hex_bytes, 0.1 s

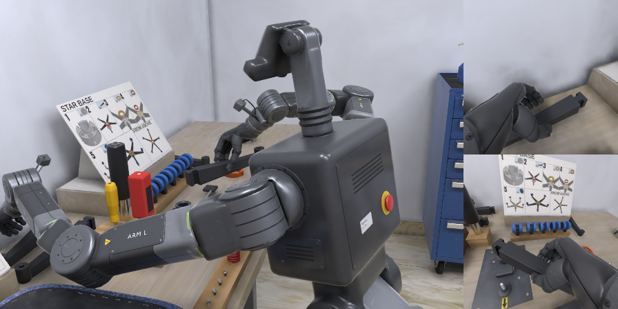R -39 437 1200, -32 91 -28, -64 1 77, 27, tips 17 27 124, 21 70 125, 4 68 125, -12 66 121, -28 65 109. L -563 531 1056, 14 88 45, 96 0 -29, 49, tips 15 -15 124, 21 -79 126, 4 -79 125, -12 -79 122, -27 -81 109. Base. Camera 591, -1 32 95, 100 4 0

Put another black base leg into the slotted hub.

800800800800800800DFE8008008008008008008008008008008008008008008007CC8028598008008007DD800800800800800800800800800800800800800800800800800800
